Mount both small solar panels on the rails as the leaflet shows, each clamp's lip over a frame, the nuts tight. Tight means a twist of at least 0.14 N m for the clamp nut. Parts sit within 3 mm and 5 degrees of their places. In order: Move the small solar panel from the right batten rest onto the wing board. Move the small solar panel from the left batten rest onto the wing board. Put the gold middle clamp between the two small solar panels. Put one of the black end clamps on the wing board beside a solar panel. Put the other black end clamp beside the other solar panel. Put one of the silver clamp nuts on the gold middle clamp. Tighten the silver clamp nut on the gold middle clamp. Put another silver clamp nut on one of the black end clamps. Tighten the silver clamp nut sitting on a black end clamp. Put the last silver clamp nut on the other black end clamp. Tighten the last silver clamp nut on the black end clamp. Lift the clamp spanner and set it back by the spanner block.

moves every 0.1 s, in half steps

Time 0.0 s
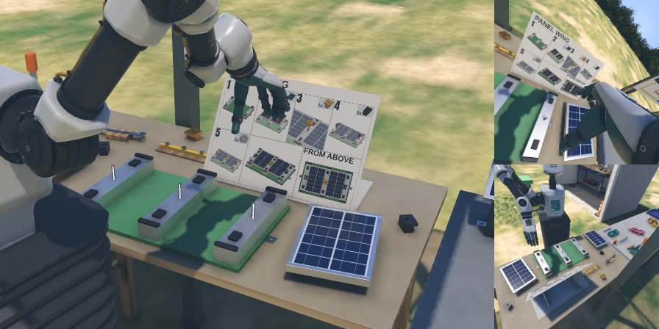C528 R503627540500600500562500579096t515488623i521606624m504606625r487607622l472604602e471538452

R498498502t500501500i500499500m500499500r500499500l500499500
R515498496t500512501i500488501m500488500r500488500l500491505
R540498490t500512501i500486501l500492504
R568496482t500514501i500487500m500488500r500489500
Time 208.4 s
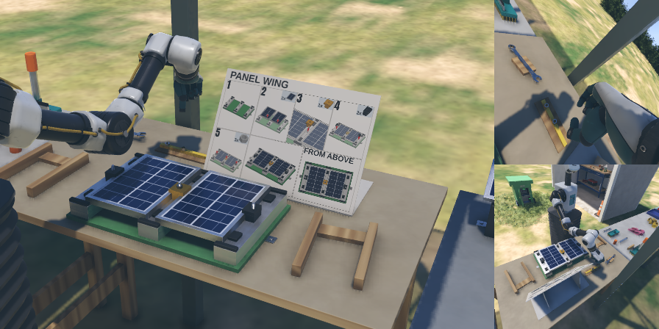C528 R457667647499600500495500600013t517527607i517567608m506543574r490540566l478539559e422645559

R498554498
R499582496500504500500
R499588496500504498500
R499588496
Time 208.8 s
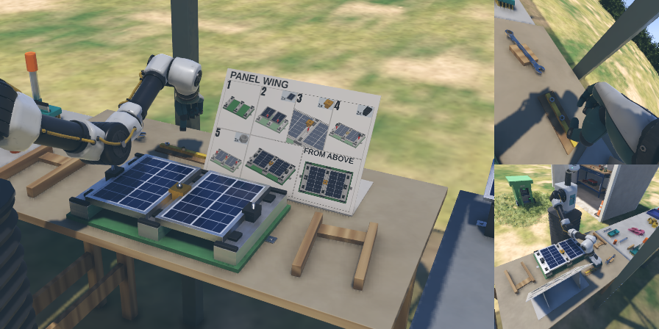C528 R457681647499600500497500600013t517527607i517567608m506543574r490540566l478539559e420650556

R496578497
R496564497
R496552497
R498530498
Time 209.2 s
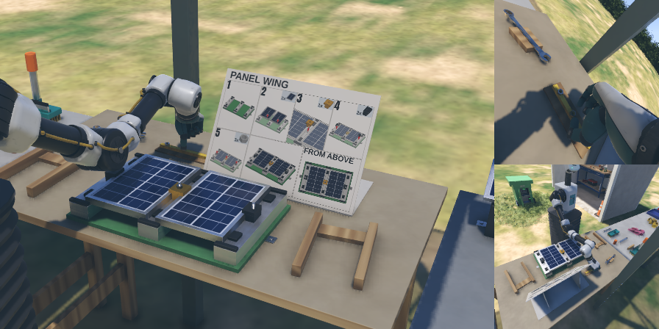C528 R457697647500600500497500600013t517527607i517567608m506543574r490540566l478539559e419653554

R498510498
hold
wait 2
R496496497
R496498499
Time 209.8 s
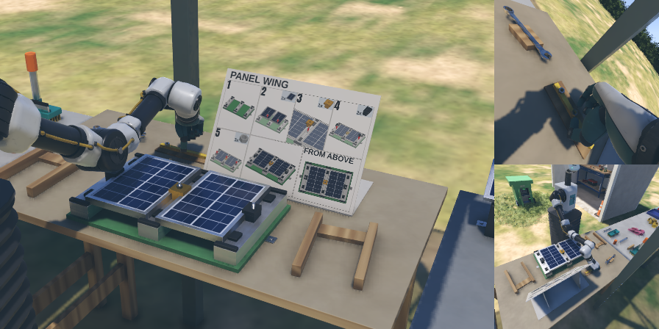C528 R457697647500600500497500600013t517527607i517567608m506543574r490540566l478539559e419654554

R496502499
R498502500
R498504498
R498502498t501505500i501495500
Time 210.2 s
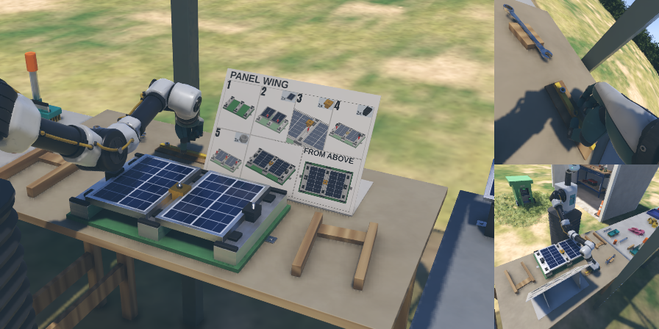C528 R457699647500600500497500600013t517527607i517567608m506543574r490540566l478539559e418654555

R496502497
R496498497t500504500i500495500
Rt500502500i501495500
Ri501495500
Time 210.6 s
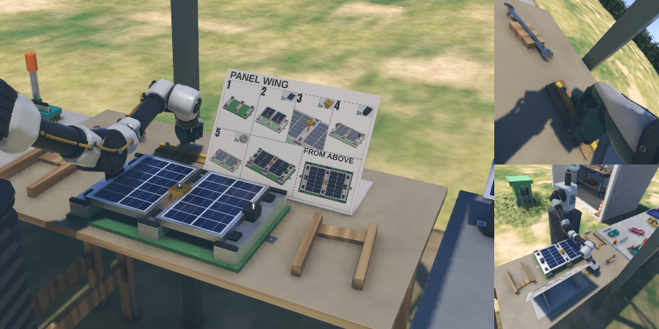C528 R457699647500600500497500600006t518532607i518561608m506543574r490540566l478539559e418654554

Rt500502500i501495500
Rt500503500i500495500
Rt500501500i500499500
Rt500501498i500498498r500500499
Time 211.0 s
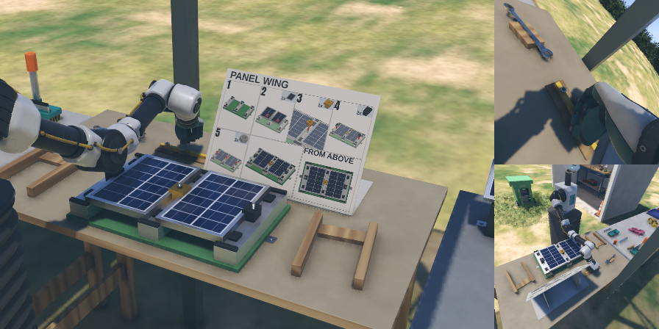C528 R457699647500600500497500600002t518533607i519557609m506543574r490540566l478539559e418654554

Rt501504497i501496497m500500497r500500497l501500498
R498484498t501506497i501494497
R498460498t500505498i501494497m500500497r500500497l501500497
R498432498t500506497i501493496m500500497r500500497
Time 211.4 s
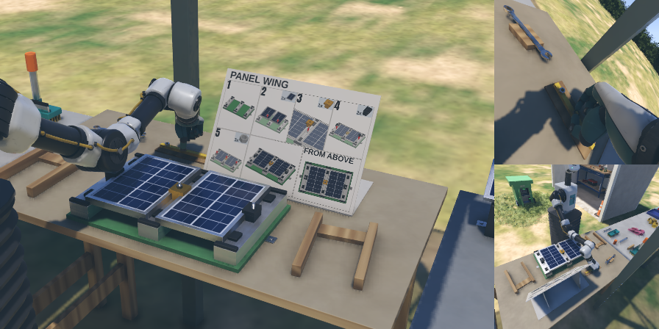C528 R457698647500600500497500600002t518533606i519557608m506543571r490540564l479539558e419654554

R498410500m500500497r500500497l500500498
R500398490500496500500m500500497r500500497l500500498
R502394474500486500500
R506412452500476502500m500500497r500500497l500501498
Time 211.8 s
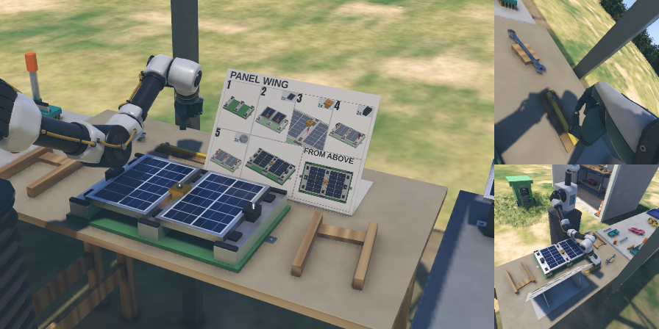C528 R457679645500600500494500600002t518533607i518557608m506543567r491540560l479539555e422651555

R510442437500466502500
R512472425498460502500m500500497r500501498l500501498
R513488421498458500500
R510492423500458500500
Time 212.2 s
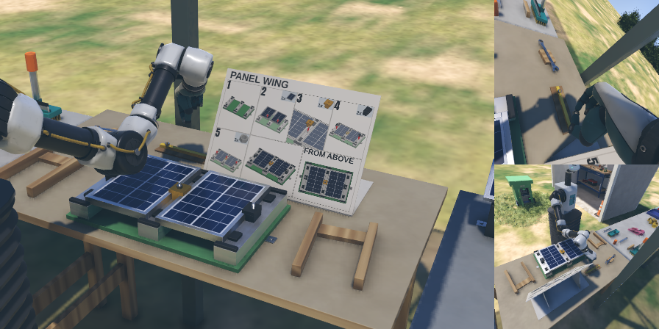C528 R460671632500600500470500595002t518533607i518557608m507544564r491540557l479541552e432652546

R510494425500458502500m500501499r499501499l500501499
R509492433500464502500
R507494446500472502500
R501496466500482502500m500501499r500502499
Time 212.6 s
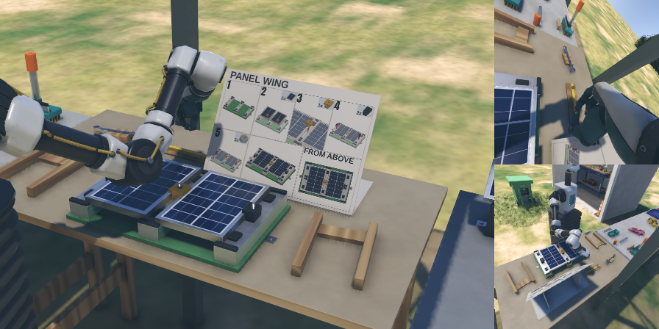C528 R462670619500600501448500585002t518533607i518557608m507544563r490541557l478542552e440652536

R499498484
hold
hold
R498496498
hold
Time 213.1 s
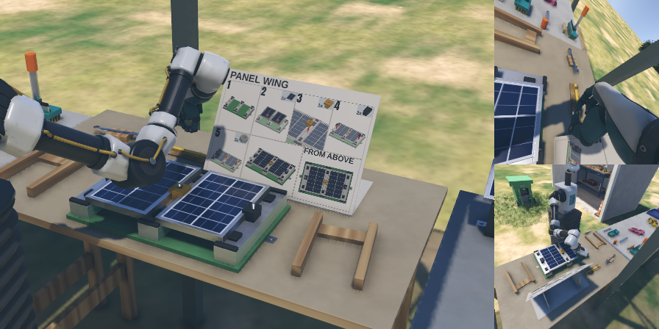C528 R462670617499600500445500583003t518533607i518557608m506545562r490543556l478542551e442652535

hold
R498496498
hold
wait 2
B499498498
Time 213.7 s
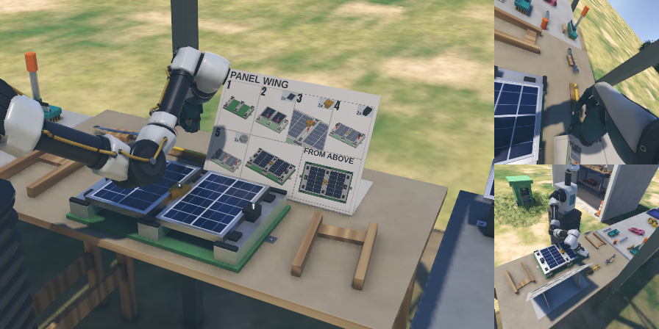C528 R462670617499600500445500583003t518533607i518557608m506545562r490543556l478542551e442652534

B494494492
B487488483
B480482474
B475477467
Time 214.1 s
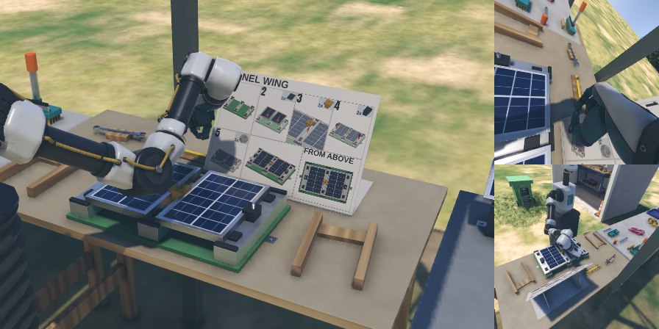C528 R473670604500600500449500586003t518533607i518557608m506545562r490543556l478542551e447652524

B470473461
B468471458
B468470457
B469471458
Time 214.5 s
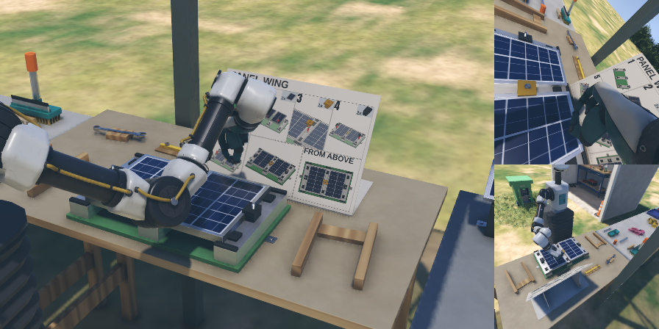C528 R491670575499600500459499591003t518533607i518557608m506545562r490543556l478542551e458652497

B471474462
B476478468
B482483476
R495496503 B488489484
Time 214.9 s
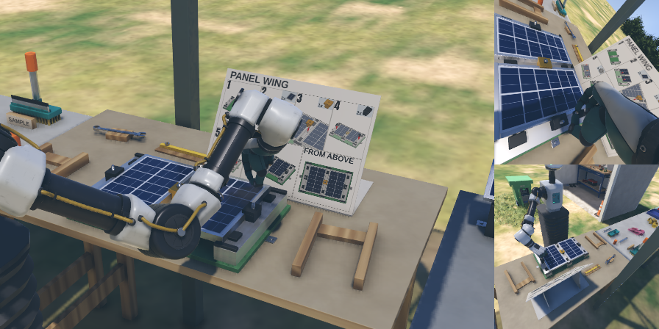C528 R504670549499600501467499595003t518533607i518557608m506545562r490543556l478542551e464652475

hold
Rt499506497i502492496
R497498504498498500500
hold
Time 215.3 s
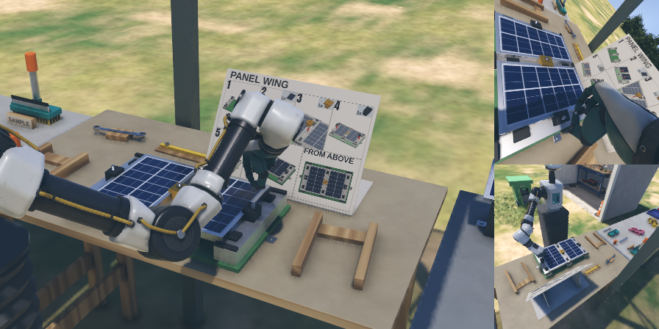C528 R505670546500600500468500595003t517533607i520557608m506545562r490543556l478542551e464652472

hold
hold
hold
hold
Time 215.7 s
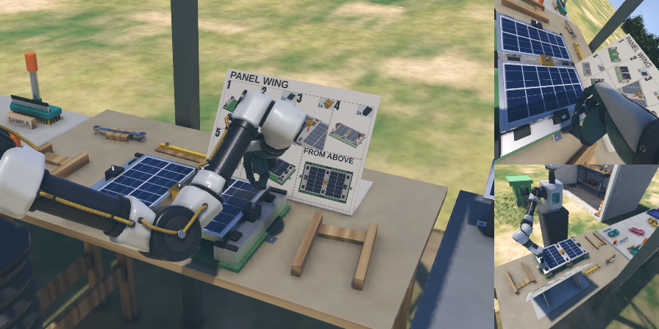C528 R506670545499600500468500595003t517533607i520557608m506545562r490543556l478542551e464651472

hold
R496520501500500502500
R494542501497500504500
R494552501
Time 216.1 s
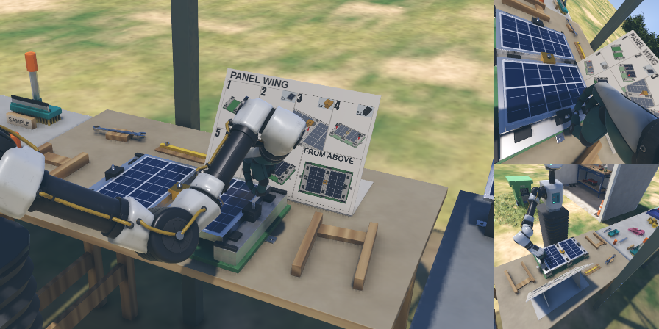C528 R505676546498600499467500595003t517533607i520557608m506545562r490543556l478542551e463653472

R496542499
R496526497
hold
hold
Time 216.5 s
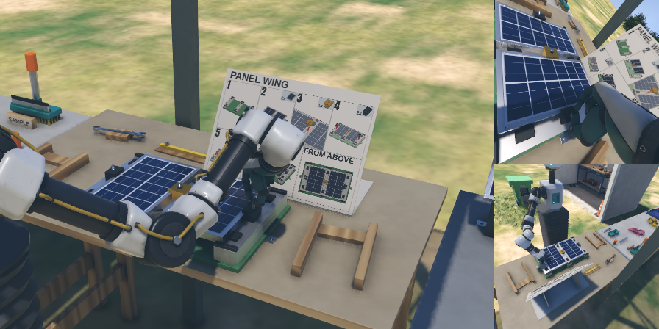C528 R505681546498600499468501595003t517533607i520557608m506545562r490543556l478542551e462655472

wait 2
R498496502502500498500
R498496502503500496500
R496500501503500494500
R496504499
